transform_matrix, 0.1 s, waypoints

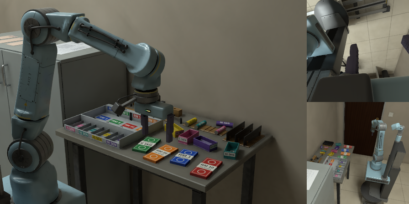R 178 -387 286, 0 0 -100, 0 -100 0, 72. Base. Camera -616 -1061 724, 73 60 -32, 63 -78 -1
matrix: 1.000 0.000 0.000 0.178 0.000 -1.000 -0.001 -0.387 0.000 0.001 -1.000 0.286; gripper: 0.072
base: 0.000 0.000 0.000

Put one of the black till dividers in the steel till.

matrix: 1.000 0.000 0.000 0.178 0.000 -1.000 0.000 -0.387 0.000 0.000 -1.000 0.286
base: 0.000 -0.083 -0.001
